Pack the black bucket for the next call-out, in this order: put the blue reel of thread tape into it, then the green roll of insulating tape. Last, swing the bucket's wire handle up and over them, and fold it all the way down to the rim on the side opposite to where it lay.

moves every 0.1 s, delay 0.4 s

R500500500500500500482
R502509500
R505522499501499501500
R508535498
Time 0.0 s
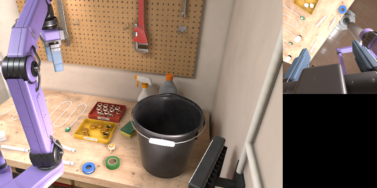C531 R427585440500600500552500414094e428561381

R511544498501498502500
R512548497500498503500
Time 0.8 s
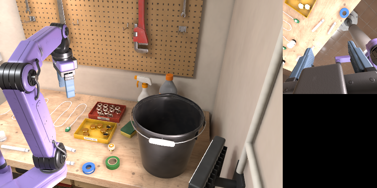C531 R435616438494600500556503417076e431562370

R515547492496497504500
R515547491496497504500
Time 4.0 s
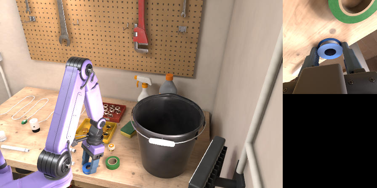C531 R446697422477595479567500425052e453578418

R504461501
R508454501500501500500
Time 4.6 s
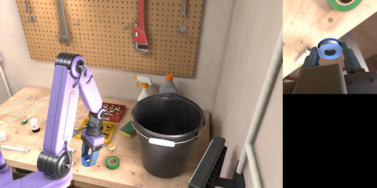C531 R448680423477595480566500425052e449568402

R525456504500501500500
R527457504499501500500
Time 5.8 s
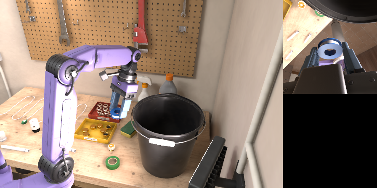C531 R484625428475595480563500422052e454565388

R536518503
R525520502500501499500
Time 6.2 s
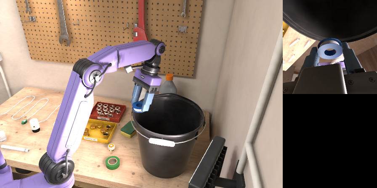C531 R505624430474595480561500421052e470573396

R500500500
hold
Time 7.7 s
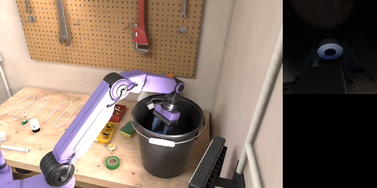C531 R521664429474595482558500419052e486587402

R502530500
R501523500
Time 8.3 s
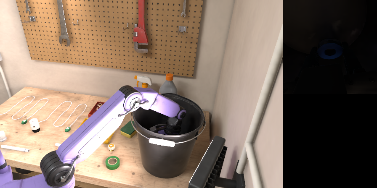C531 R524691427475595483557500418052e493599405

R500500500
hold
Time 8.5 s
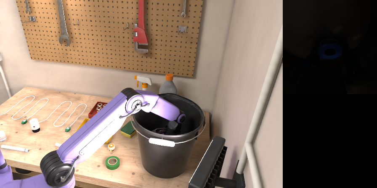C531 R524695427475595483557500418052e494601406

hold
hold
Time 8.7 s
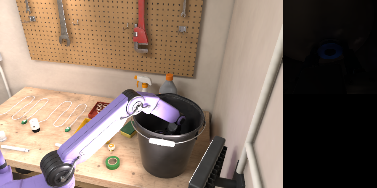C531 R524696428475595483557500418052e494602406

hold
hold
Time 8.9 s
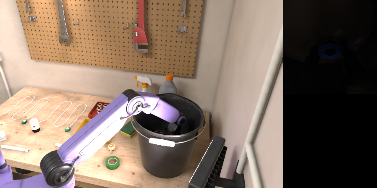C531 R524696428475595483557500418052e494602406

hold
R500485500
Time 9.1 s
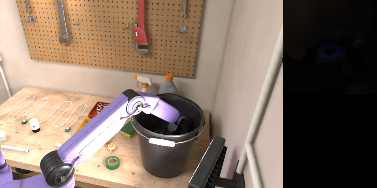C531 R524696428475595483557500418066e494602406

R500470500
R499459500501499499500
R498452500501497499519e486474487
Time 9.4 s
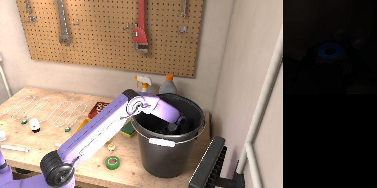C531 R524696428475595483557500418066e494602406

R497448500501497499500
R496448499502497499500
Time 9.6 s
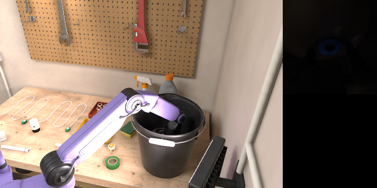C531 R524689428475595483557500418066e493598405

R494448499502497499500
R493449498501498499500
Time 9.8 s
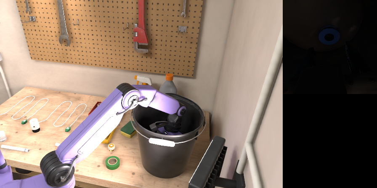C531 R524679428476596483559500419066e490592402

R492449498501497499500
R490450497502497498500
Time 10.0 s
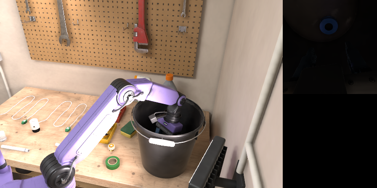C531 R523667427478596484560501420085e486586399

R486452496502497498500
R480454495501497498500
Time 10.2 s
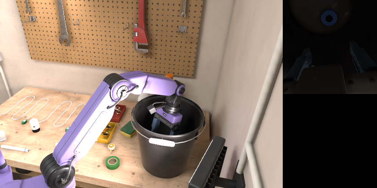C531 R522655427479597485562501421085e482581397

R471461494501496498500
R462469492501496498500
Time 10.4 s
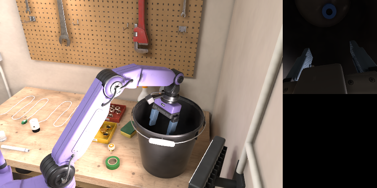C531 R520644426481597486564501423085e477577394

R456481492501496498500
R452492492501495497500
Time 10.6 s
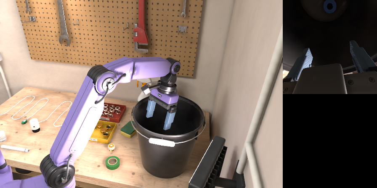C531 R515633425483598487566501424085e472572391

R451503494501495497500
R453513496501495498500
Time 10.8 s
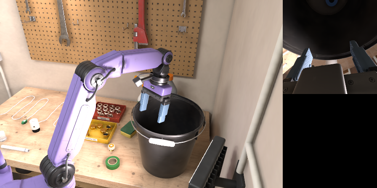C531 R507626424485598487568500427085e464567387

R458525500502494498500
R464535504502494498500
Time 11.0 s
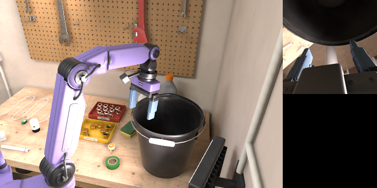C531 R496624422488599488571499429085e455564381

R471542506502494498500
R477545508502494499500
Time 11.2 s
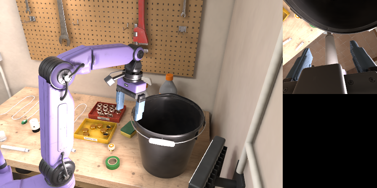C531 R486627421491599488573498432085e447562377

R482548509502494499500
R487549510502494499500
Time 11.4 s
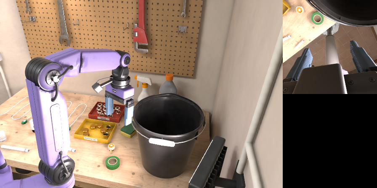C531 R478634422494599489577498436085e443561374

R493549511503495499500
R499550511503495499500
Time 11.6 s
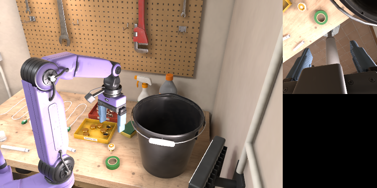C531 R472645424495599490580498439085e442561376

R505549509502495500500
R510546508502495500500
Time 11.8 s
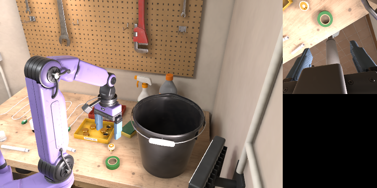C531 R469656426497600492582498443085e444562381

R509539505502497500500
R504530501501498500500
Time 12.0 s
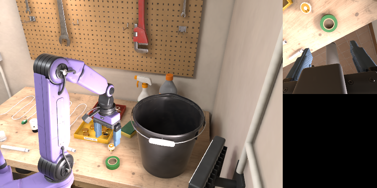C531 R469667428498600493584499446085e448563389

R502516500
hold
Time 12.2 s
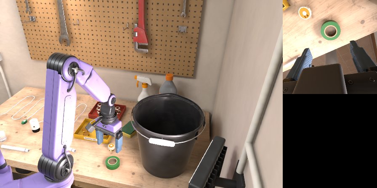C531 R471678430497600494586499450085e453567397

hold
hold
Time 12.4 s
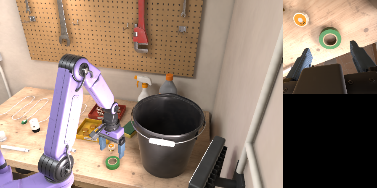C531 R472685430497600495587500451085e456570402

R499508499
R499517499
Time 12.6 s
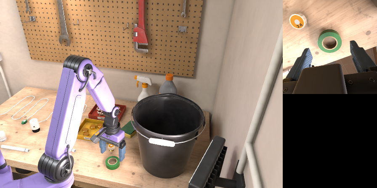C531 R472686430497600495587500451085e457571403

R499520499
R499520498
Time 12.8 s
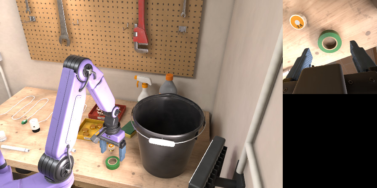C531 R472686430498600495587500451085e457571403

R499517498
R499513499
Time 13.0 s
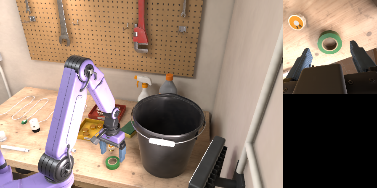C531 R472690430498600495587500451085e458573406

R499507500
hold
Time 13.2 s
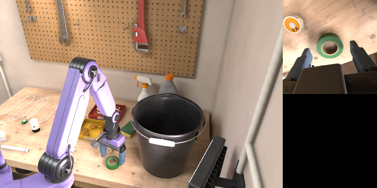C531 R472694430498600495587500451085e460575409

hold
R500500500500500500460
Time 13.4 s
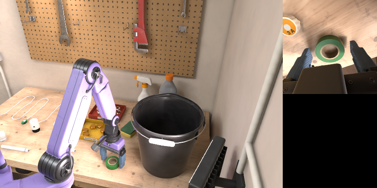C531 R471698429498600495587500451085e461577411

R500500499500500500460
R500500500500500500460
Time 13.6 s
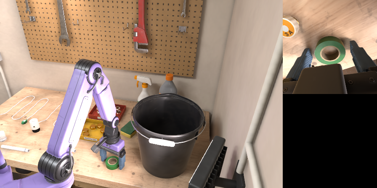C531 R471698429498600495587500451085e462578412

hold
R500500500500500500460
R500500500500500500490
R500497500500500500490
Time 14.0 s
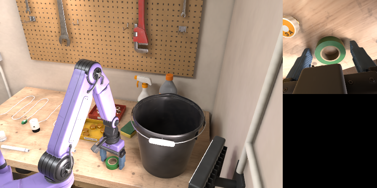C531 R471698429498600495587500451073e462578412

R500485500500500500490
R499471499
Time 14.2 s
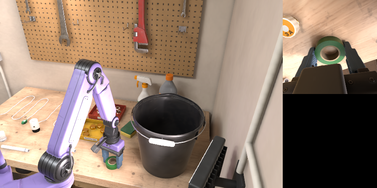C531 R471698429498600495587500451060e462578412

R497459499500501500500
R496451498500502499500
R496448498500502499500
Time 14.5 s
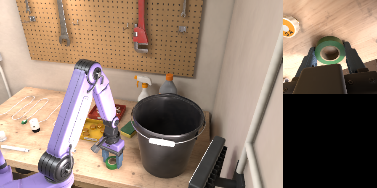C531 R471697429498600495587500451060e460576410

R497448497500502500500
R500447497500502500500e483489461
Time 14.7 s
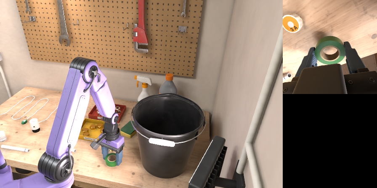C531 R471689429498600495587500451060e456570403

R503447498499502500500e487493465
R506448498499502500500
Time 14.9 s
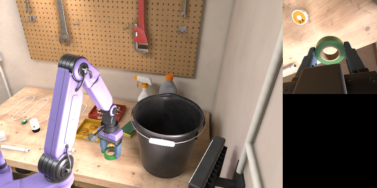C531 R470677429499600496586499450060e450565393

R510449498499503500500
R515449499500503500500
